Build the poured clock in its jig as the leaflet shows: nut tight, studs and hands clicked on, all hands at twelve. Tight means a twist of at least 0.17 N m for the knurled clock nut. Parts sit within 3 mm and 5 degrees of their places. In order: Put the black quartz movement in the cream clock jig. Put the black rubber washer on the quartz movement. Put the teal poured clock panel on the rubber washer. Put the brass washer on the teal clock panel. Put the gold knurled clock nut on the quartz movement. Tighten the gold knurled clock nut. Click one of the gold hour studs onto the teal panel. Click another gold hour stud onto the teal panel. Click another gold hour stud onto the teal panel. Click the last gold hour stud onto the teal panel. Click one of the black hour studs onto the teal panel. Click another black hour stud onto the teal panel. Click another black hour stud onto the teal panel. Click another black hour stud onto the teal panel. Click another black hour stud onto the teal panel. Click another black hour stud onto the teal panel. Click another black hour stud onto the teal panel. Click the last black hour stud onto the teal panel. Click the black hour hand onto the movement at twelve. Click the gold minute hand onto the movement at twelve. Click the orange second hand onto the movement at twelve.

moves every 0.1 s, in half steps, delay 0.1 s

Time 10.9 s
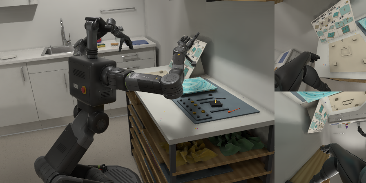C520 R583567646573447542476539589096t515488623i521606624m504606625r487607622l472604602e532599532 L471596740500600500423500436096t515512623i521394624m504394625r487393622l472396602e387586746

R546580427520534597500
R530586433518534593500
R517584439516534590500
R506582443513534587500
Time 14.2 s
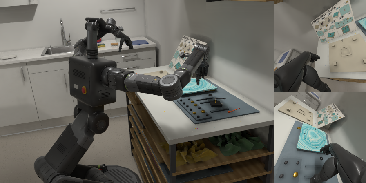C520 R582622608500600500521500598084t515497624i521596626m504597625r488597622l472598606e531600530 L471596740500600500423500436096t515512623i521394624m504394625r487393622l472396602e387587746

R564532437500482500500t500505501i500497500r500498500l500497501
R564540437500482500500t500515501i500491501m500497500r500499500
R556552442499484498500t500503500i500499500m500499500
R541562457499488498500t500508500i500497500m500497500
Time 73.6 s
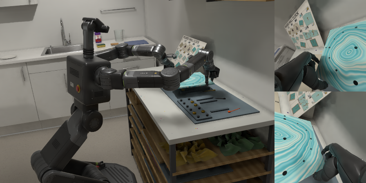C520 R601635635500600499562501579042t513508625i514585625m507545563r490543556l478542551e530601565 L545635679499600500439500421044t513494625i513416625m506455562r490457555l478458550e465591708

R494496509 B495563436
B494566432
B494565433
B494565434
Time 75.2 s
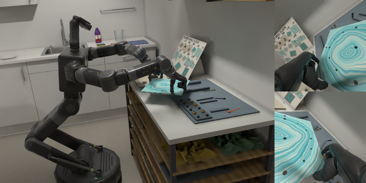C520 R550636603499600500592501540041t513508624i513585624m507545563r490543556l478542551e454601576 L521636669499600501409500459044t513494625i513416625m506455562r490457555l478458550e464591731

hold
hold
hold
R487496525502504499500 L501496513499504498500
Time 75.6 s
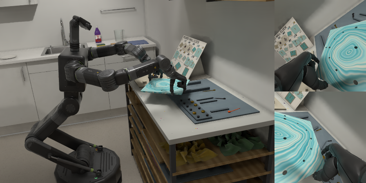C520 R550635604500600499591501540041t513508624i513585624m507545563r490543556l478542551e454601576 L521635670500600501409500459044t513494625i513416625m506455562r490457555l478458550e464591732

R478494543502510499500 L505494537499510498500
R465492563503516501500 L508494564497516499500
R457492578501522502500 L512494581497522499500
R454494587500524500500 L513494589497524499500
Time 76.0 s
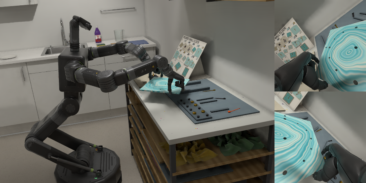C520 R546635609500600500594500534041t513508624i513585624m507545563r490543556l478542551e452601574 L523635677500600501406500465044t513494625i513416625m506455562r490457555l478458550e465591741

R453494590500524500500 L514494588500526500500e489500593
R452494591503526501500 L516494587500526500500e485500586
R450494592503526501500 L515492586497526499500e478504588
R449496595503526501500 L513494587497526499500
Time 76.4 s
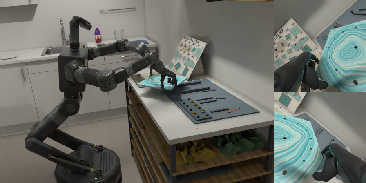C520 R538635626500600500599500516041t513508624i513585624m507545563r490543556l478542551e452600574 L526635697500600501401500483044t513494625i513416625m506455562r490457555l478458550e463592762

R451496596500524500500e533486536 L514496584499526498500
R451496596500524500500 L515496581499526498500
R452494595500524500500 L513496579497526499500
R452496595503524501500 L513494575498526501500
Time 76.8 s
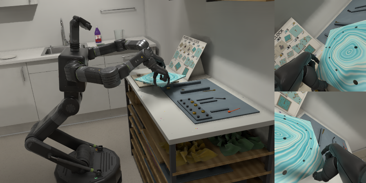C520 R528635644500600500600500498041t514509624i513585624m507545563r490543556l478542551e458598580 L530635715500600501400500502044t513494625i513416625m506455562r490457555l478458550e457595779

R453496597503524501500 L512496573500524500500
R455496596500524500500e547486579 L512496571499524498500e475506538
R455496596500524500500e544486586 L513496568497524499500
R456496598502524499500e541488593 L512496566497524499500
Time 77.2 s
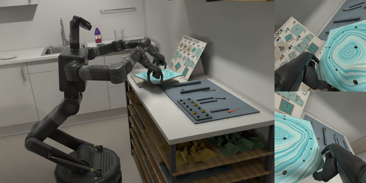C520 R518635664499600500598501478041t514509624i513584624m507545563r490543556l478542551e468595597 L534635734500600501402500521043t513494625i513416625m506455562r490457555l478458550e450597792

R458498594502524499500t506513500e536488596 L510498563497524499500
R458498597500524500500e529468603 L510498560499524498500t507487500
R459498595500522500500e517442603 L509496558499524498500
R461496594502522499500e508436607 L508498557500524500500
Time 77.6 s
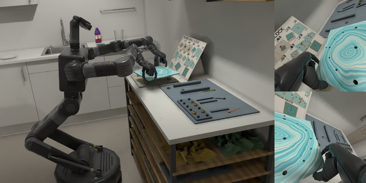C520 R510636681499600500593501464041t513509624i513584624m507545563r490543556l478542551e473592612 L536636747500600501407500536044t513494625i513416625m506455562r490457555l478458550e447599796

R462496589502522499500e501450604 L507498551498522501500
R470496572502518499500e494458587 L504498540498518501500
R481496551502512499500e494474564 L502496525500512500500
R490496528e498494537 L499496506500506500500
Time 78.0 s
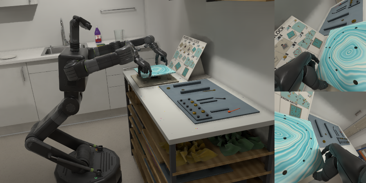C520 R503636698499600500587500450041t513509625i513584624m507545563r490543556l478542551e474581632 L539636760500600500413500549043t513494625i513416625m506455562r490457555l478458550e446601797

hold
hold
R499494503502502499500
L495494492
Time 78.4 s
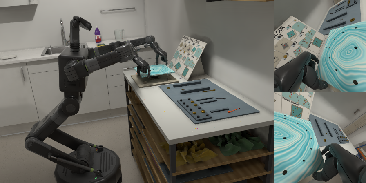C520 R502636701499600500586501448041t514509625i513584624m507545563r490543556l478542551e474580636 L539636762500600501414500551044t513494625i513416625m506455562r490457555l478458550e446601797

hold
L496496491
R498500501 L495502489
R498506501 L494508487500502500500
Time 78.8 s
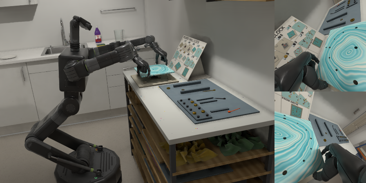C520 R501636701499600500585501448041t513509625i513584624m507545563r490543556l478542551e474580636 L539636762500600501414500551043t513494625i513416625m506455562r490457555l478458550e446601797

R498510501 L492510488
R498512501 L493510490
R499510503 L495508489
R499506503 L495506489t506487500i503513500
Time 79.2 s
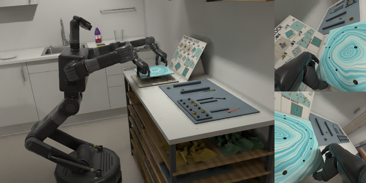C520 R501639701499600500585501448041t513509625i513584624m507545563r490543556l478542551e474582636 L539639762500600501415500552043t513494625i513416625m506455562r490457555l478458550e445603798

R501504502 L496506491
R501504502t505514499 L495506492
Lt506485499i503513498
Li503514496
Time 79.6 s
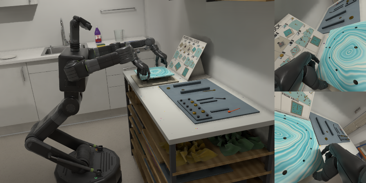C520 R501641701499600500585501448041t513509625i513584624m507545563r490543556l478542551e474583636 L539641762500600501415500552043t513494625i513416625m506455562r490457555l478458550e445604798

hold
hold
R501498502 L497498488
R501502502503500501500 L499502487
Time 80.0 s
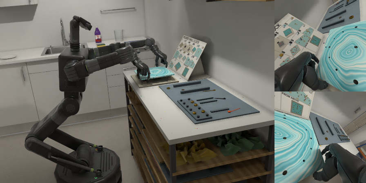C520 R501641701499600500585500448041t513509625i513584624m507545563r490543556l478542551e474583636 L539641762500600501415500552043t513493624i513416623m506455562r490457555l478458550e445604798

R501504502 L499504487498502501500
R502502503 L497504488
R502502503 L496504491
R500502504 L496504491
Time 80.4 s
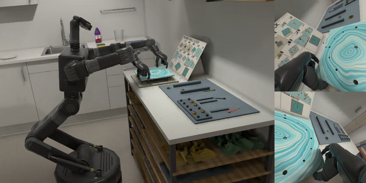C520 R501643701498600500585501447041t513509624i513584624m507545563r490543556l478542551e475584636 L539643761499600501415499552043t513493624i513416623m506455562r490457555l478458550e446605797

R499504503 L495502489
R499504503 L495502489
R501504502 L495504489
R502502503 L496504491
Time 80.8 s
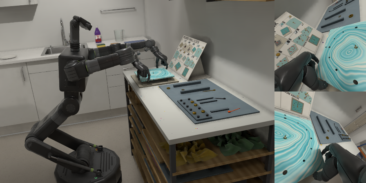C520 R501645701499600500585501447041t513509624i513584624m507545563r490543556l478542551e475585636 L539645761500600501415499552043t513493624i513416623m506455562r490457555l478458550e446606797

R502504503 L496506491
R499504503 L496506491
hold
R501498502 L495500489
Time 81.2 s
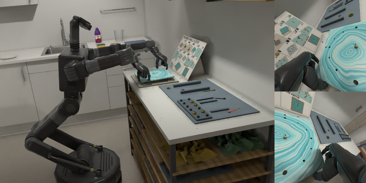C520 R501646701499600500585501447041t513509624i513584624m507545563r490543556l478542551e475586636 L539646762500600501415499552043t513494624i513416622m506455562r490457555l478458550e446606797

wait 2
Rt504510500i503490500 Lt504489500i502510499
Rt501503500i501497500 Lt502496500i501503500
Rt500499500i500500501 Lt500501500i500500501
Rt500499500i500501501 Li500499503
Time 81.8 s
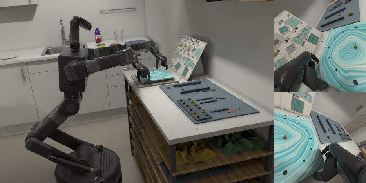C520 R501646701499600500585501447042t512508624i513585624m507545563r490543556l478542551e475586636 L539647761499600501415499552044t512494624i513415622m506455562r490457555l478458550e446606797

Rt501498500i500501501 Lt501501501i500499503
Rt501498501i500501501 Lt502501501i501499502
R500498500t502494501i501506501m500500502r500499501l500499501 Lt503505501i501494501m500501502r500501501l500501501
Rt503487500i502511500m500499506r500497503 Lt503512499i502486499m500501505r500503503l501503503
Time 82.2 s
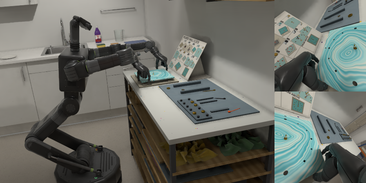C520 R501646701499600501585501448047t512505625i512588626m507545563r490543556l478542551e475586636 L539646761500600500415500553049t511498625i513412625m506455562r490457555l478458550e446606797

Rt503485499i503514499r500498506l500498505 Lt505513499i503485499m500501506r500501505l500501504
Rt502491499i502509499m500500506r500499504 Lt504511498i502491499m500500506r500503505l501502504
Rm500500506r500500503 Lt502502500i501498500m500500506r500501507l501501505
Rr500500502l501499503 Lt500498501m500501505l501501504
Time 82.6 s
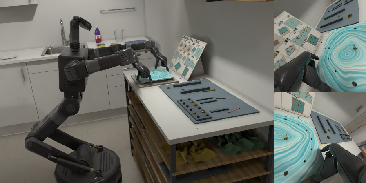C520 R501646701499600501585501448068t515491624i515603625m507544570r490540561l478539555e475586636 L539647760500600500415500553070t516512623i515397624m506456569r490460561l478461555e446606797

R499494498i500499500l501499503 Lm500501504l500500503
R499478498r500500502 L499494498r500500502l500500502
R497458495m500500501r500500502e494474494 L499492498r500500501
R491436479500492500500r500500502l500500501e491460475 L498490497
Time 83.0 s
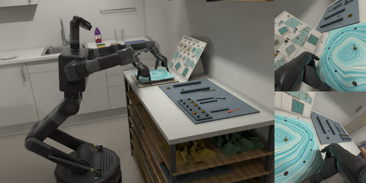C520 R501642701499600501585501448065t515491624i515598626m507544574r490540564l479538558e474584636 L539646760500600500415500553066t515509624i515398625m506457574r490460566l478461559e446606797

R485420462502482499500r500500502e487452451 L496488498
R479428442500472500500l500501501e478442422 L496488498
R474444426500466500500e471446400 L499484498
R470462417500462500500 L499486498
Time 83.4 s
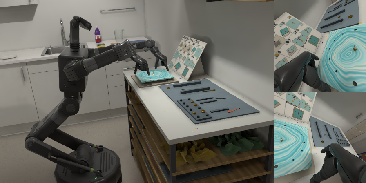C520 R498629693499600501592501461064t515491624i515598626m507544574r490540566l479539559e472575626 L539644760500600500415500553066t515509624i515398625m506457574r490460566l478461559e446606797

R469474413500462500500 L498488497
R470476410500462500500 L499488498
R466476403500462500500 L499486498
R462476398498466501500 L497484499
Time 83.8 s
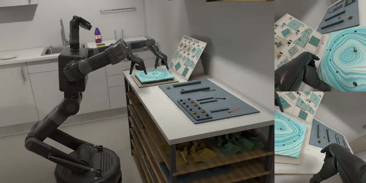C520 R492624674500600501599500488064t515491624i515598626m507544574r490540566l479539560e464572601 L539642760499600500415499553066t515509624i515398625m506457574r490460566l478461559e446605797

R461476396498470501500 L497484499
R462474398500476500500 L497486499
R463476395500480500500 L499488498
R463476395500486500500 L499488498
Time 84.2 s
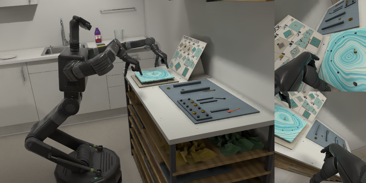C520 R484619652500600500600500509065t515491624i515598626m507544574r490540566l479539560e448579575 L539640760500600500415500553066t515509624i515398625m506457574r490460566l478461559e446604797

R464476397498492501500 L499488498
R464474400 L498488501
R462474398500502500500 L498488501
R465476401500504500500 L497488499
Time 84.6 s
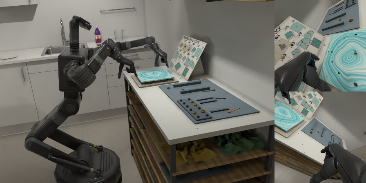C520 R477614630500600500599500514065t515491624i515598626m507544574r490540566l479539560e426588558 L539638760500600500415499553066t515509624i515398625m506457574r490460566l478461559e446603797

R467478409498506501500 L497488499
R473482429499506503500 L498490501
R483488452 L498492501
R491492475500502500500
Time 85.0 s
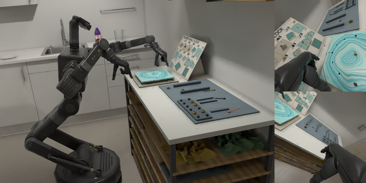C520 R471610613500600501599500510065t515491624i515598626m507544574r490540566l479539560e409597552 L539636760500600500415499553066t515509624i515398625m506457574r490460566l478461559e447602796

hold
hold
hold
hold
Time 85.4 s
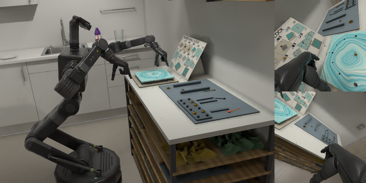C520 R470610611500600501600500510064t515491624i515598626m507544574r490540566l479539560e406599551 L539635760499600500415499553066t515509624i515398625m506457574r490460566l478461559e447602796

hold
R497498499
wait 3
B500498500
L497498499 B502494500
B504487500
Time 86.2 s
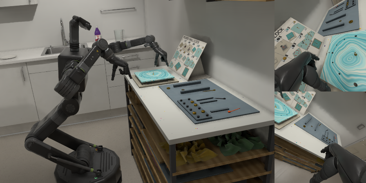C520 R470610611500600501600500510065t515491624i515598626m507544574r490540566l479539560e406599551 L539635760500600500415499553066t515509624i515398625m506457574r490460566l478461559e447602796

B506479500
B508471500
B511465500
B512459499
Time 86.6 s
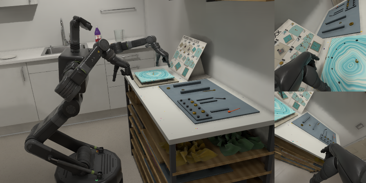C520 R473610603500600500600500510065t515491624i515598626m507544574r490540566l479539560e409599543 L542636752500600500415500553066t515509624i515398625m506457574r490460566l478461559e450602788

B513454499
B515449500
B517445500
B518441499
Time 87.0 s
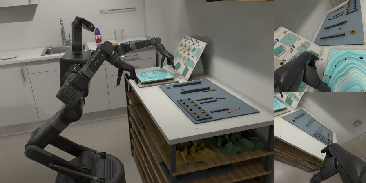C520 R481610583500600500600500509065t515491624i515598626m507544574r490540566l479539560e417599524 L549635732500600500415500553066t515509624i515398625m506457574r490460566l478461559e458602769

B518437499
B519435500
B519435500
B519434499
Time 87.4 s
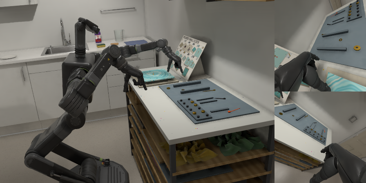C520 R491610557500600501600500509065t515491624i515598626m507544574r490540566l479539560e427599497 L560636706499600500415499553066t515509624i515398625m506457574r490460566l478461559e468602742

B519435499
B520434500
B519436500
B517440499
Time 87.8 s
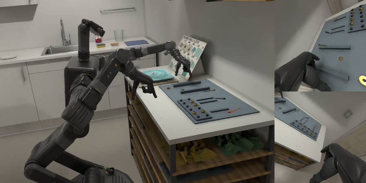C520 R502610529500600501600500509065t515491624i515598626m507544574r490540566l479539560e438599469 L571635678500600500415500553066t515509624i515398625m506457574r490460566l478461559e480602714

B517443499
B516447500
B514453500
B512458499
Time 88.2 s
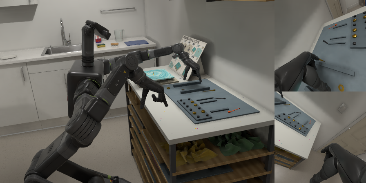C520 R512610503500600501600500509065t515491624i515598626m507544574r490540566l479539560e448599445 L581635652500600501415499553066t515509624i515398625m506457574r490460566l478461559e490602690

B511463499
B509469500
B507476500
B505483500
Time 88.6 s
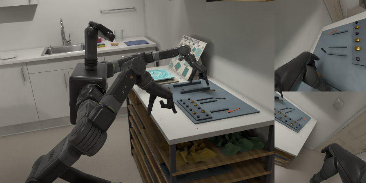C520 R519610486500600501600500509065t515491624i515598626m507544574r490540566l479539560e455599426 L588635635499600501415499553066t515509624i515398625m506457574r490460566l478461559e497602671

B503491500
hold
hold
hold
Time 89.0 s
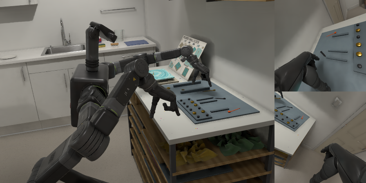C520 R520610483500600501600500509065t515491624i515598626m507544574r490540566l479539560e456599424 L590635632499600500415499553066t515509624i515398625m506457574r490460566l478461559e498602669

hold
hold
hold
hold
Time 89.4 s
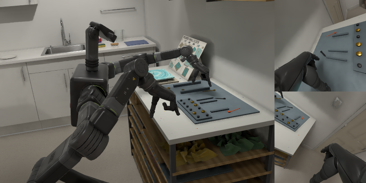C520 R520610483500600501600500509065t515491624i515598626m507544574r490540566l479539560e456599424 L590635632500600500415499553066t515509624i515398625m506457574r490460566l478461559e498602669

hold
L487498513500496500500t500495500i500505500
L476498525500490500500t500489500i500511500
L460498545500482500500t500488499i500513497
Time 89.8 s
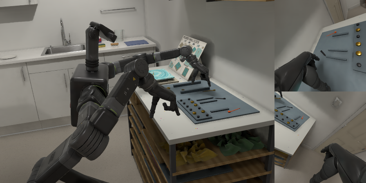C520 R520610483500600501600500509065t515491624i515598626m507544574r490540566l479539560e456599424 L588635634500600501414499550058t515504624i515404625m506457574r490460566l478461559e496602672

L449498557499476498500t500489494i500512491
L438500569499472498500t500489487i501513483
L434502571500472500500t501489484i501511486
L435514573498472501500t501490487i501510491
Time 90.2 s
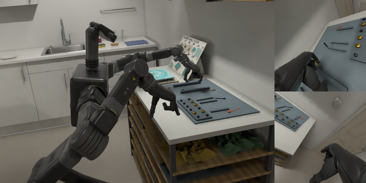C520 R520610483500600501600500509065t515491624i515598626m507544574r490540566l479539560e456599424 L577636646501600500407500535036t516490616i516420613m506457574r490460566l478461559e486603681

L441530567498472501500t501488493i501510498
L453550552500478500500t500490498i500506500e438508533
L467560533500486500500t500496500i500505500
L483556518500492500500
